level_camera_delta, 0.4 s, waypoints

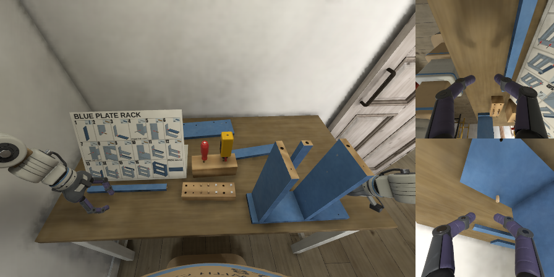R 447 586 293, -18 86 48, -86 9 -49, 34, tips 0 -26 146, 0 25 146. L -346 576 229, 34 94 1, -3 0 100, 35, tips 0 26 146, 0 -25 146. Base. Camera 673, 0 75 66, 100 0 0

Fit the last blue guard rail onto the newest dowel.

R500501501500500500501t500499500i500500501 L502533582500500500501t500500500i500500500 B500500500
